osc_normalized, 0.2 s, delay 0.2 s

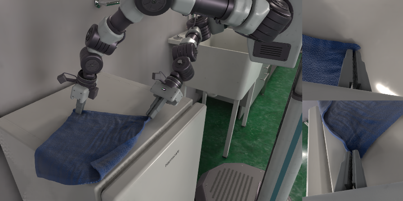R 363 418 861, 20 79 -57, 97 -24 0, 4. L 609 506 852, 33 11 -94, 31 -95 0, 4. Camera -1 1021 1335, 44 -75 -50, -86 -50 0

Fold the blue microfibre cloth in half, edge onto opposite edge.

[0.000, 0.000, 0.000, 0.000, 0.000, 0.000, 0.91, 0.000, 0.001, 0.003, 0.000, 0.000, 0.000, 0.88]
